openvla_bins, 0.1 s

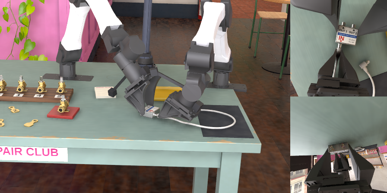R 2 41 1574, 58 82 -5, 48 -29 83, 54. L 53 56 1533, -43 76 49, 48 -27 83, 12. Camera 1390, 3 -94 -34

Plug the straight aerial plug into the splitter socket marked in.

128 128 128 128 128 128 237 127 128 128 128 128 128 118
